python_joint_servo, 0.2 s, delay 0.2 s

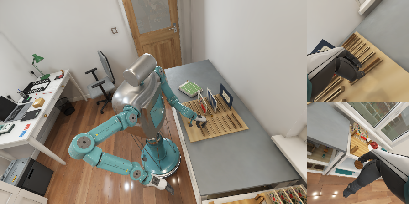R joints 29 121 -63 130 44 -14 60, 323 -467 163, 0 0 -100, 100 0 0, 96, tips 15 -12 123, 21 106 124, 4 106 125. L joints 24 2 -44 106 -23 -105 66, 442 79 49, 0 0 -100, -86 -51 0, 12, tips 15 -33 124, 21 -61 125, 4 -60 125. Torso joints 328. Base. Camera 549 -661 1076, -40 61 -68, 91 37 -20
right.servo_j([0.513, 2.105, -1.096, 2.272, 0.769, -0.241, 1.055])
right.gripper.move(0.096)
right.move_thumb(0.015, -0.012, 0.123)
right.move_index(0.021, 0.106, 0.124)
right.move_middle(0.004, 0.106, 0.125)
left.servo_j([0.411, 0.041, -0.769, 1.856, -0.395, -1.835, 1.150])
left.gripper.move(0.012)
left.move_thumb(0.015, -0.033, 0.124)
left.move_index(0.021, -0.061, 0.125)
left.move_middle(0.004, -0.060, 0.125)
torso.move(0.328)
base.move(0.000, 0.000, 0.000)

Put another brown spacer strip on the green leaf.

left.servo_j([0.392, 0.046, -0.772, 1.822, -0.400, -1.788, 1.172])
left.gripper.move(0.000)
left.move_thumb(0.016, -0.039, 0.124)
left.move_index(0.021, -0.054, 0.125)
left.move_middle(0.004, -0.052, 0.126)
